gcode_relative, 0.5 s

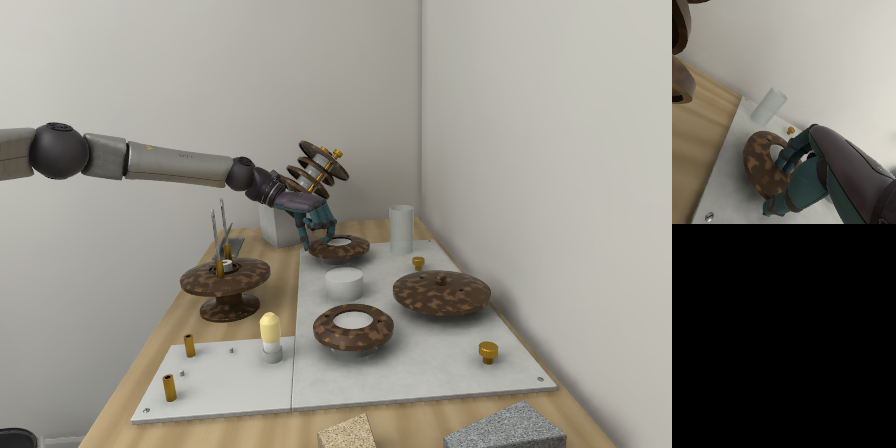R 526 624 878, 37 2 -93, 93 6 37, 39, tips 13 0 126, 21 54 124, 4 54 123, -10 40 66, -22 39 60. Base. Camera 853 -296 1197, -29 91 -28, 95 29 -5

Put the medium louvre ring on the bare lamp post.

G91 G1 X-0.6 Y0.3 Z0.5 A0.0 B0.0 C0.0 S20.6
M100 (thumb) 0.1 3.3 -0.5
M100 (middle) 0.8 -3.1 -1.4
